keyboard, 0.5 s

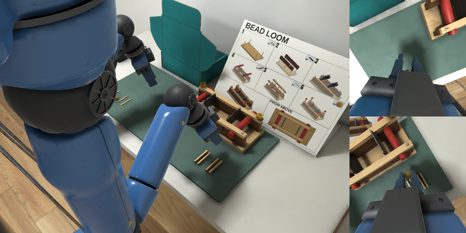R 114 646 580, 47 86 21, 41 0 -91, 18. L -88 627 839, 34 94 9, 21 2 -98, 27. Base. Camera 734, -1 69 72, 100 1 0

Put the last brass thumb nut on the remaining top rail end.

R> d58 r26 w13 i1 q16 l1 x18 L> a118 f11 w8 i1 e11 l1
